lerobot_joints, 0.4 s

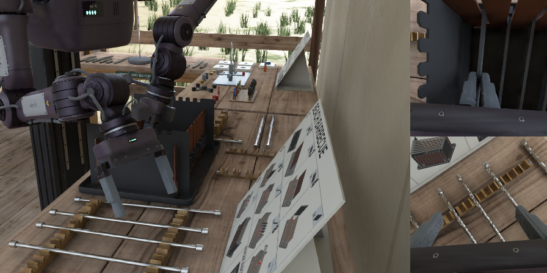R joints 3 4 10 106 -25 -79 23, 553 -284 102, 50 -6 -87, -12 -99 0, 110. L joints 98 4 -121 98 -42 11 -154, 369 -98 100, -14 -29 -95, -38 90 -22, 7. Torso joints 784. Base. Camera 1006 -745 457, -54 77 -34, 81 58 2
{"right_j1.pos": 3.0, "right_j2.pos": 4.0, "right_j3.pos": 9.9, "right_j4.pos": 106.0, "right_j5.pos": -24.6, "right_j6.pos": -78.5, "right_j7.pos": 22.9, "right_grip.pos": 100, "left_j1.pos": 98.0, "left_j2.pos": 4.3, "left_j3.pos": -120.9, "left_j4.pos": 97.7, "left_j5.pos": -41.6, "left_j6.pos": 10.9, "left_j7.pos": -154.0, "left_grip.pos": 6, "t1.pos": 784.0, "forward.pos": 0.0, "left.pos": 0.0, "turn_left.pos": 0.0}

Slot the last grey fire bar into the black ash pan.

{"right_j1.pos": 3.0, "right_j2.pos": 4.0, "right_j3.pos": 9.9, "right_j4.pos": 106.1, "right_j5.pos": -24.6, "right_j6.pos": -78.6, "right_j7.pos": 22.9, "right_grip.pos": 100, "left_j1.pos": 94.0, "left_j2.pos": 4.3, "left_j3.pos": -123.6, "left_j4.pos": 95.7, "left_j5.pos": -37.7, "left_j6.pos": 7.7, "left_j7.pos": -156.8, "left_grip.pos": 7, "t1.pos": 783.8, "forward.pos": 0.0, "left.pos": -0.1, "turn_left.pos": 0.0}
